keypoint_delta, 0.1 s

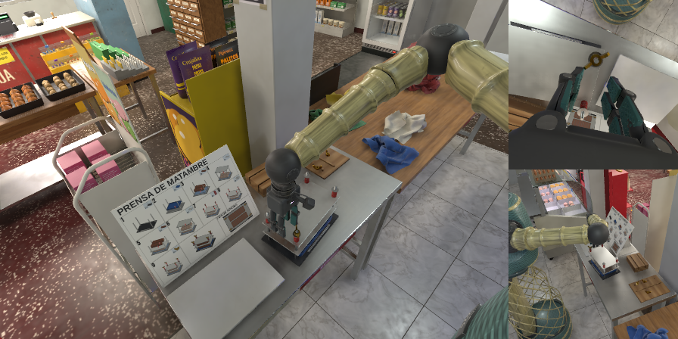R 36 686 486, 1 100 -1, -70 0 -71, 42. Base. Camera 1722, -5 69 73, 100 8 0

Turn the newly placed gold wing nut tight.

R506501492500500501500500501 B500500500
